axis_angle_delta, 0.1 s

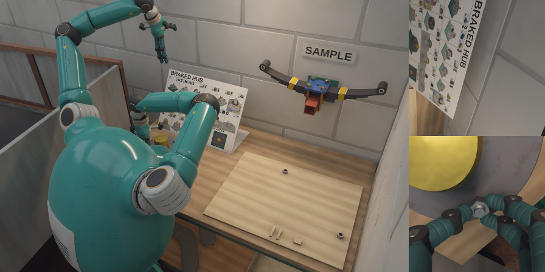R 224 192 117, 0 0 -100, -48 -88 0, 9, tips 0 -13 145, 12 17 146, -12 11 146. L 517 356 438, 48 10 -87, 76 44 47, 126, tips 0 86 138, 12 -85 140, -12 -86 139. Base. Camera -316 -777 1010, 53 60 -61, 73 -68 -4

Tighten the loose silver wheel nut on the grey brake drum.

right position: 0.2 -0.2 0.0; rotation: -0.01 -0.03 -1.00 17.5; gripper: 0.0; thumb: 0.0 1.8 -0.9; index: 0.0 -1.2 -0.4; middle: 0.0 -1.3 -0.5
left position: 0.0 0.0 0.0; thumb: 0.0 0.0 0.0; index: 0.0 0.1 0.1; middle: 0.0 0.0 0.0
base: 0.0 0.0 0.0
